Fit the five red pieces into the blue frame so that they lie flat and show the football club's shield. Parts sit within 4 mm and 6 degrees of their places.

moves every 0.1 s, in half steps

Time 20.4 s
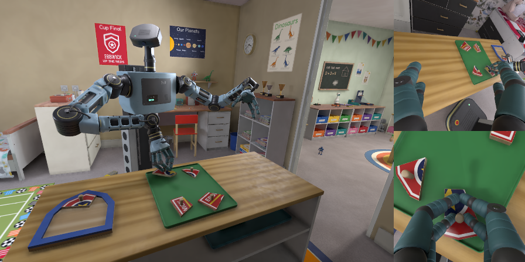C517 R468601439535590474440500420000t519494631i519507631m481513631r481488631e378546423 L565543496475553419410456499112t519566631i519434631m481434631r481566631e533551589

R443434444500480500500
R425440425500474500500
R414448414500470500500
R406460407500468500500
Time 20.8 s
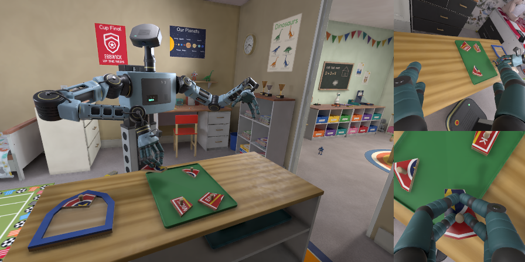C517 R457591428538590479451500413000t519494631i519507630m481513631r481488631e362530424 L565543496475553419410456499112t519566631i519434631m481434631r481566631e533551589

R402470405500466500500
R401478402500466500500
R399484400498466500500e440426559
R399490398498466500500
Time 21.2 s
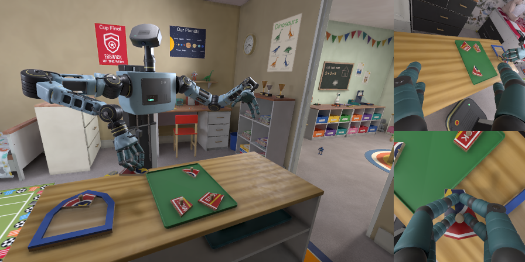C517 R443588414541590486467501406000t519494631i519507630m481513631r481488631e347513434 L565543496475553419410456499112t519566631i519434631m481434631r481566631e533551589

R399496398498466498500
R399504400500464500500
R401510402500464500500
R400516404498464500500
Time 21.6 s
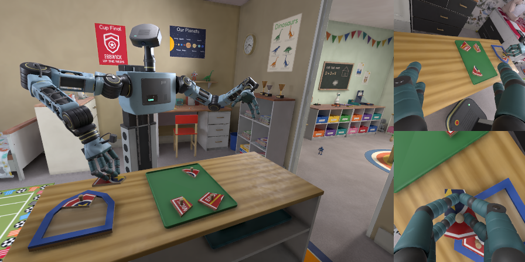C517 R425588395544590495488501401000t519494631i519507631m481513631r481488631e343508439 L565543496475553419410456499112t519566631i519434631m481434631r481566631e533551589

R402524407498466500500
R410530413498468500500
R421536424500472500500
R437542442500478500500
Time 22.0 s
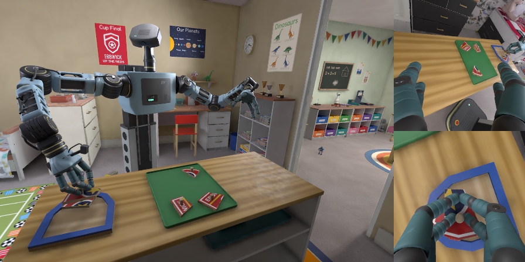C517 R409592380544590503506501400000t519494631i519507631m481513631r481488631e345512436 L565543496475553419410456499112t519566631i519434631m481434631r481566631e533551589

R456544458498484500500
R472538477498490502500
R487528491
hold
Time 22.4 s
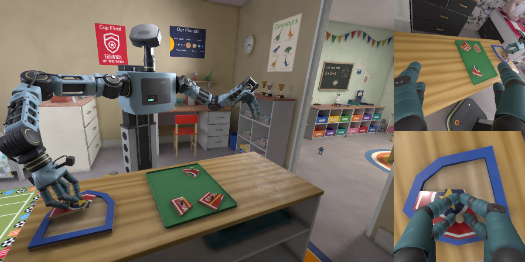C517 R404599375544589507514501401000t519494631i519507631m481513631r481488631e348516433 L565543496475553419410456499112t519566631i519434631m481434631r481566631e533551589

hold
hold
hold
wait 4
R500502502
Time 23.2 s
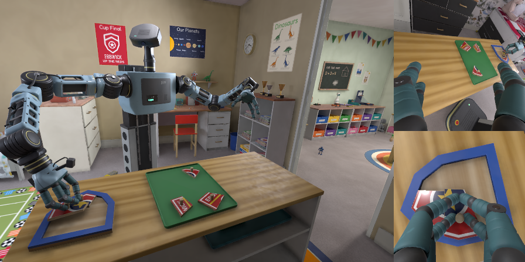C517 R404600375544590506514500401000t519494631i519507631m481513631r481488631e348516433 L565543496475553419410456499112t519566631i519434631m481434631r481566631e533551589

R502506502
R502512502
R500514502
R500514502
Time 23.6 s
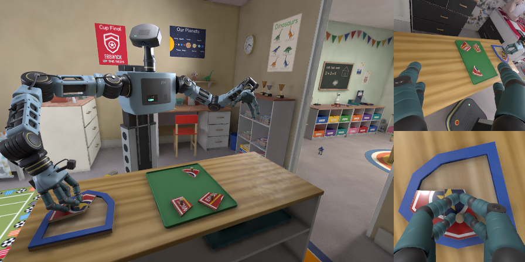C517 R404602375544590506514500401000t519494631i519507631m481513631r481488631e349517432 L565543496475553419410456499112t519566631i519434631m481434631r481566631e533551589

R500512502
R498510504
R493508507500498500500
R493506507
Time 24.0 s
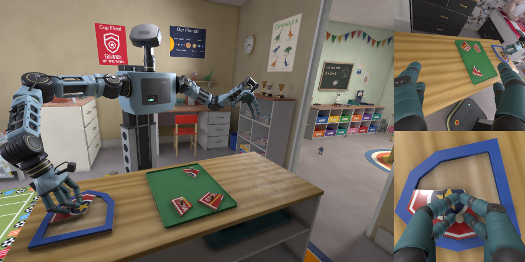C517 R403604375544590506514500401000t519494631i519507631m481513631r481488631e349518432 L565543496475553419410456499112t519566631i519434631m481434631r481566631e533551589

R493506505
hold
hold
hold
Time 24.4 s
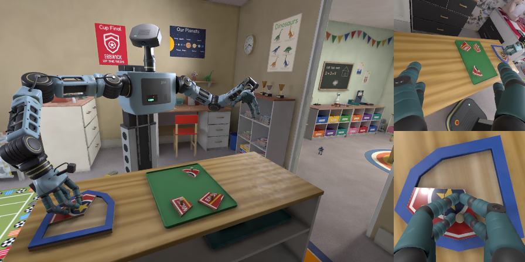C517 R403605375544590507515500401000t519494631i519507631m481513631r481488631e349518432 L565543496475553419410456499112t519566631i519434631m481434631r481566631e533551589

hold
Rt500500499i500498499m500496498r500504498
Rt500495500i500503500m500500499r500500499
Rt500490501i500509501m500504500r500495500
Rt500489501i500511501m500505500r500494500
R500498502m500505500r500494500
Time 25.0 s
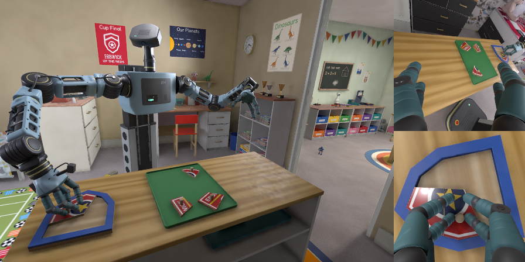C517 R403605375544590507515500401012t519486631i519513631m481516631r481485631e349518432 L565543496475553419410456499112t519566631i519434631m481434631r481566631e533551589

Rm500503500
Rm500501500
hold
R502492502t500497500i500503500m500503500r500497500
R504482502498502500500
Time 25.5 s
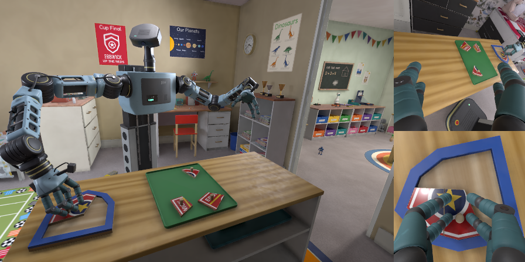C517 R403604375544590507515500401023t519480631i519519631m481519631r481480631e349518432 L565543496475553419410456499112t519566631i519434631m481434631r481566631e533551589

R514468505498506500500
R529456509500512498500
R555450511500522498500
R583450516500530498500
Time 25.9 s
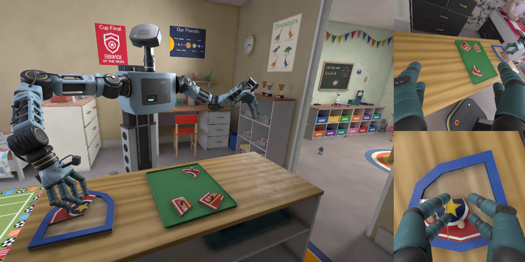C517 R409598376544590503506500400026t519479631i519521631m481521631r481479631e348515433 L565543496475553419410456499112t519566631i519434631m481434631r481566631e533551589

R605454520500540498500
R618460523500544498500
R626468526500548498500
R630476526498550496500
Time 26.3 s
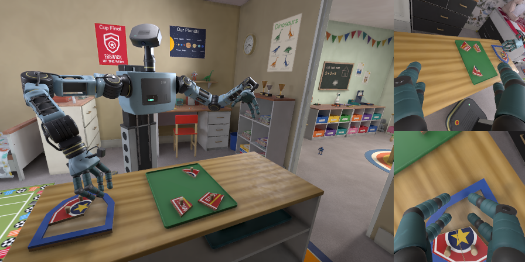C517 R425592379544590494485500401026t519479631i519521631m481521631r481479631e349516432 L565543496475553419410456499112t519566631i519434631m481434631r481566631e533551589

R630480524498550496500
R630484524498550496500
R628488524498550496500
R628492526498550496500e582554455
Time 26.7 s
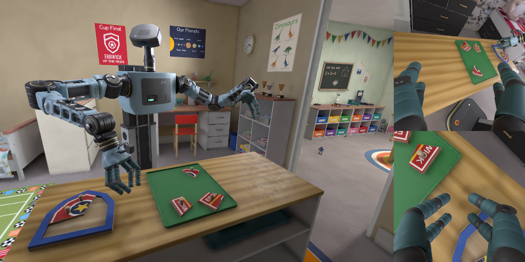C517 R450590383541589480455500411026t519479631i519521631m481521631r481479631e357523426 L565543496475553419410456499112t519566631i519434631m481434631r481566631e533551589

R628494526498550498500
R628496526498550498500
R628500526498552498500
R626502526498552498500
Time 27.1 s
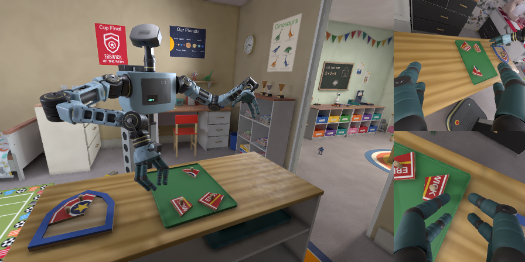C517 R471589387534589469432500427026t519479631i519521631m481521631r481479631e374533419 L565543496475553419410456499112t519566631i519434631m481434631r481566631e533551590

R626504526498550498500
R626508526496550498500
R624512528496550498500
R624516530498550500500e662522527
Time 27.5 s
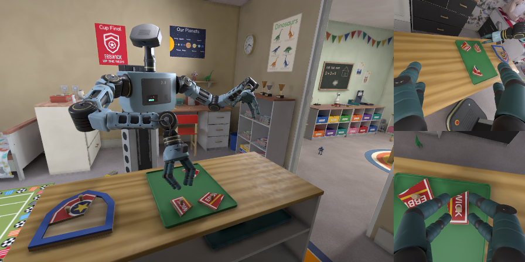C517 R492591390524588459414500449026t519479631i519521631m481521631r481479631e399540418 L565543496475553419410456499112t519566631i519434631m481434631r481566631e533551590

R620518529498548500500
R616520527498546500500
R602524524498540500500
R583528520498534498500
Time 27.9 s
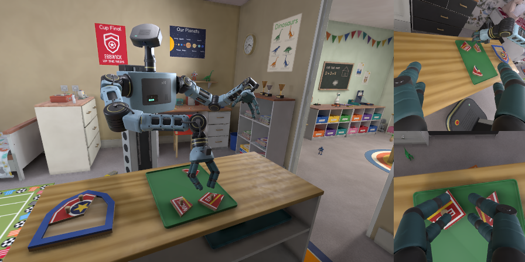C517 R511594394513588454404500472026t519479631i519521631m481521631r481479631e425542426 L565543497475553419410456499112t519566631i519434631m481434631r481566631e533550590

R559530516498526498500
R533528509498516500500
R516522505
R502512502500504500500
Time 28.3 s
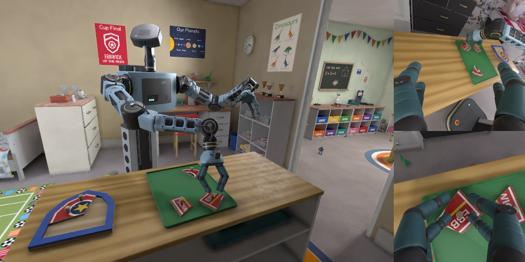C517 R518598396509587452402499481026t519479631i519521631m481521631r481479631e437542434 L565543497475553419410456499112t519566631i519434631m481434631r481566631e533550590

R498506500
hold
hold
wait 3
R494500499
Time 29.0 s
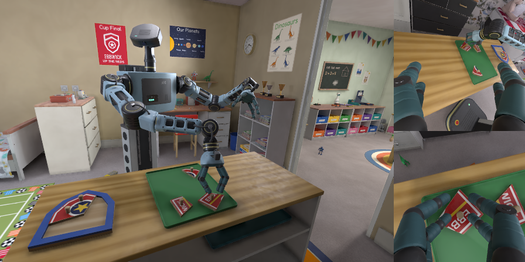C517 R518599396508587452402500482026t519479631i519521631m481521631r481479631e438542435 L565543497475553419410456499112t519566631i519434631m481434631r481566631e533551590

hold
hold
hold
R496514500
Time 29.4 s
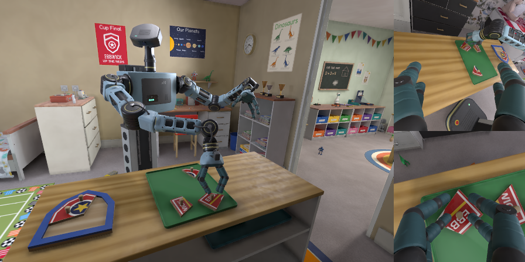C517 R518599396508587452402500482026t519479631i519521631m481521631r481479631e437542435 L565543497475553419410456499112t519566631i519434631m481434631r481566631e533551590

R496528498t500501499i500498499
R496536500t500505499i500493498m500494499r500505499
R496536500t500505500i500494500m500495500r500504500
R496528500r500504500
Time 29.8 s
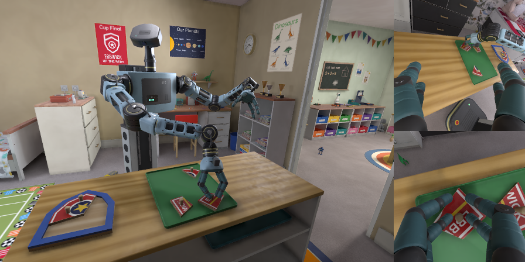C517 R518604396508588452402500482018t519482631i519517630m481518631r481481630e438544436 L565543497475553419410456499112t519566631i519434631m481434631r481566631e533551590

R496518500t500504501i500497501m500496501r500504501
Rt500505500i500495500m500496500r500504500
R498504502t500506500i500495500m500495500r500504500
Rt500506500i500495500m500495500r500505500
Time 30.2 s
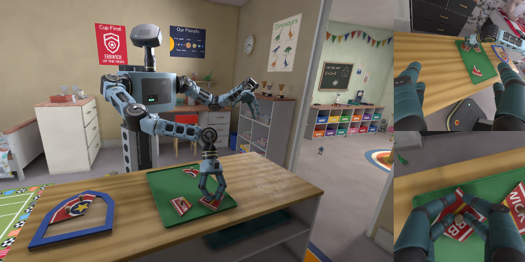C517 R517606395508587452402500482007t519489631i519511631m481514631r481486631e439545437 L565543497475553419410456499112t519566631i519434631m481434631r481566631e533550590

Rt500505500i500495500m500495500r500505500
Rt500506500i500495500m500495500r500500501
Ri500495500m500499500r500499500
Rt500502499i500497498m500495498r500505498
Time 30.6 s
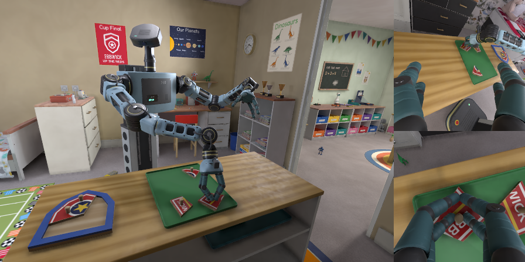C517 R517606396508588452402500482000t519494631i519507631m481512632r481486631e439545437 L565543497475553419410456499112t519566631i519434631m481434631r481566631e533551590

Rt500504497i500493496m500491496r500510496
Rt500502498i500496498m500494498r500507498
Ri500497498m500494498r500506498
R496500500
R496498500
R496492500
R496484500500498500500
R490470499500494498500
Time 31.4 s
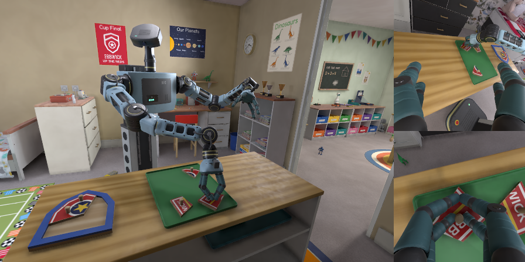C517 R518606395508588452402500482000t519494630i519507630m481512631r481487631e438545437 L565543497475553419410456499112t519566631i519434631m481434631r481566631e533551590

R482456496500488498500e467486465
R469448491500478500500
R457446486500468500500
R447450485500460500500
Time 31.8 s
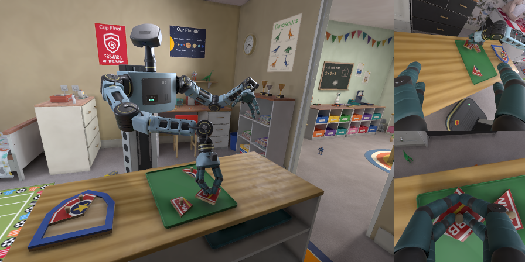C517 R514598394514587453404500472000t519494630i519507630m481512631r481487631e430543430 L565543497475553419410456499112t519566631i519434631m481434631r481566631e533550590

R439456484500454500500
R437464482500452500500
R435470482500450500500
R435476482500450502500
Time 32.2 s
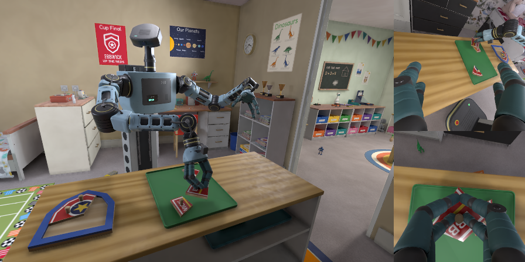C517 R505592392526587458415500447000t519494630i519507630m481512631r481487631e414542422 L565543497475553419410456499112t519566631i519434631m481434631r481566631e533550590

R435478482500448502500
R435482482500448500500
R435484482502450500500
R435486484502450500500e419478490
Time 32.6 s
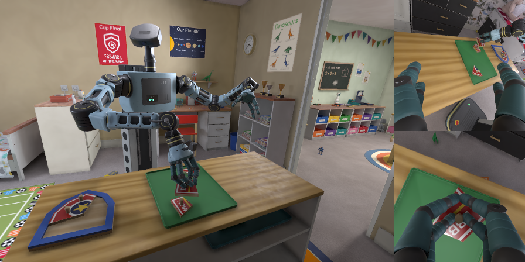C517 R496589389535587466431499427000t519494630i519507630m481512631r481487631e398539418 L565543496475553419410456499112t519566631i519434631m481434631r481566631e533550590

R435488484500450500500e424474493
R435490484500450500500
R435492484500450500500
R433492484500450500500 L498498502
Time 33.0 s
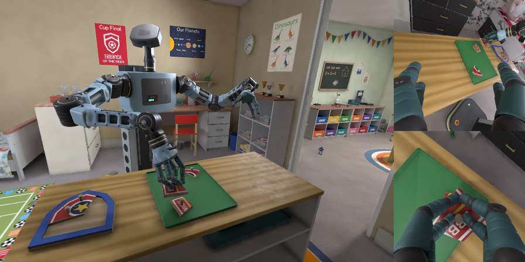C517 R484587387544587479458499409000t519494630i519507630m481512631r481487631e386535417 L565543496475553419410456499112t519566631i519434631m481434631r481566631e533551590

R433494484500448500500
R433496484500448500500
R435498484500448500500
R435496484500450500500
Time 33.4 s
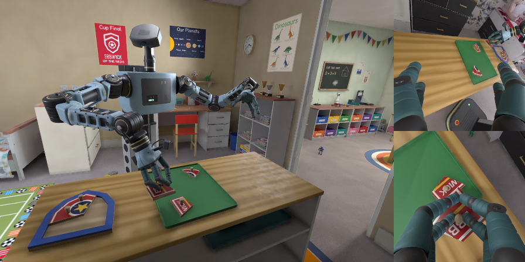C517 R474587384548587493486499401000t519494630i519507630m481512631r481487631e377533419 L565542496475553419410456499112t519566631i519434631m481434631r481566631e533551590

R435498486500450502500
R433500486500450502500
R433502486500448500500
R433504486500448500500
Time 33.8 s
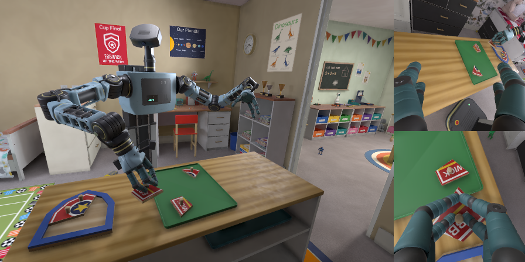C517 R463587382548588506514499401000t519494630i519507630m481512631r481487631e372531420 L565543496475553419410456499112t519566631i519434631m481434631r481566631e533551590

R433504486500448500500
R433504486500450500500
R433506486500450500500
R433506486500450502500
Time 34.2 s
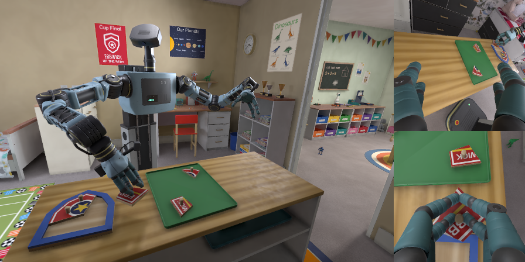C517 R452588379544587520542499409000t519494630i519507630m481512631r481487631e371531420 L565543496475553419410456499112t519566631i519434631m481434631r481566631e533551590

R431508486500448502500
R431510486500448502500
R431514486500448500500
R431516486500450500500
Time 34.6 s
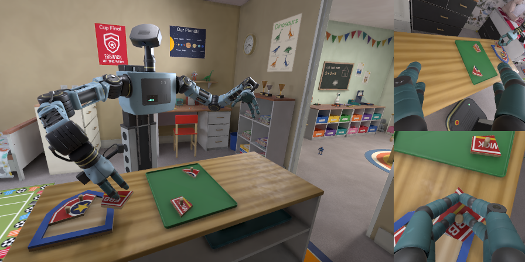C517 R440589377537587532567499425000t519494630i519507630m481512631r481487631e373532420 L565543496475553419410456499112t519566631i519434631m481434631r481566631e533551590

R431518486500450502500
R435522486498452502500
R439524486498454502500
R445528487498458502500
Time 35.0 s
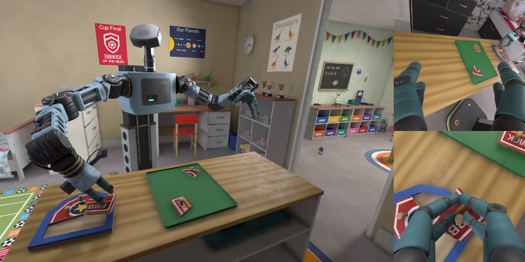C517 R429593374527587540584499446000t519494630i519507630m481512631r481487631e378534419 L565542496475553419410456499112t519566631i519434631m481434631r481566631e533551590

R455532490500466502500
R467532493500474502500
R480528498
R488518501
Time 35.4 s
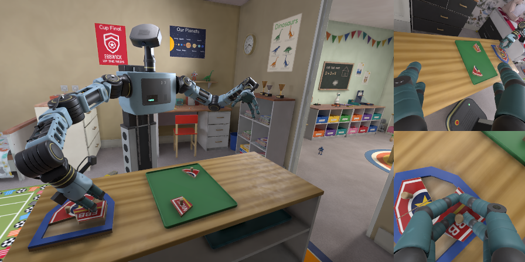C517 R423598373519587544592499461000t519494630i519507630m481512631r481487631e383536418 L565543496475553419410456499112t519566631i519434631m481434631r481566631e533551590

R494510501
R498502502498498500500
hold
hold
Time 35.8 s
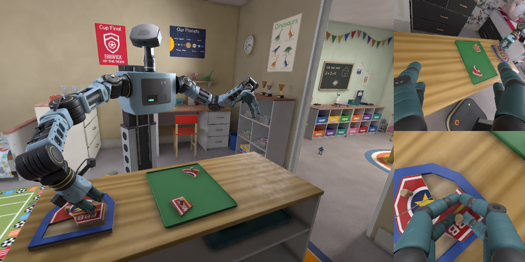C517 R422600372519588544593499463000t519494630i519507630m481512631r481487631e383536418 L565542496475553419410456499112t519566631i519434631m481434631r481566631e533551590

R500498502500500500500
hold
hold
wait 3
R500498504
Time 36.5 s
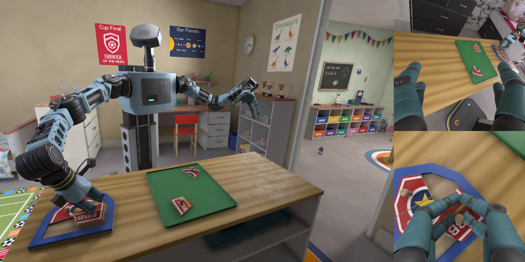C517 R422600372519588544593499463000t519494630i519507630m481512631r481487631e384536418 L565542496475553419410456499112t519566631i519434631m481434631r481566631e533551590

R501498506
hold
hold
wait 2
R498502502
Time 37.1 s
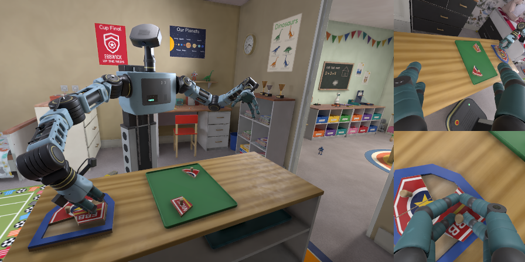C517 R423600373519588544593499463000t519494630i519507630m481512631r481487631e383536418 L565543496475553419410456499112t519566631i519434631m481434631r481566631e533551590

R498508502498500500500
R498512502
R500514502
R500514502
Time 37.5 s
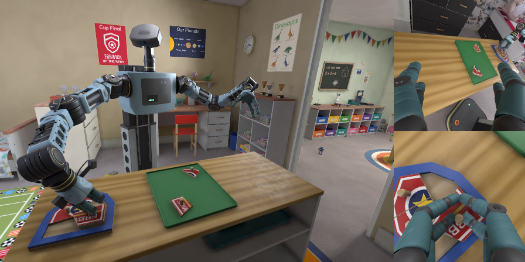C517 R422601373519588544593499463000t519494630i519507630m481512631r481487631e383537418 L565542496475553419410456499112t519566631i519434631m481434631r481566631e533551590

R500514504
R502512502500504500500
R504508502
R504506502500504500500
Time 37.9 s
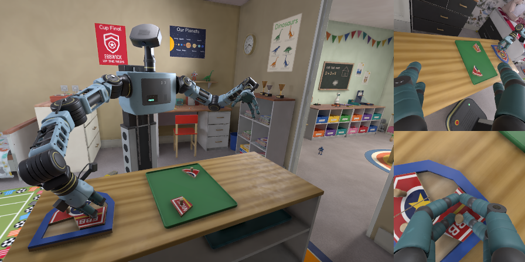C517 R423604373519588544592499462000t519494630i519507630m481512631r481487631e384538418 L565543496475553419410456499112t519566631i519434631m481434631r481566631e533551590

R502504502
hold
R500500502
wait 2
Rt500500499i500498499m500496498r500505498
Rt500496500i500503500m500500499r500501499
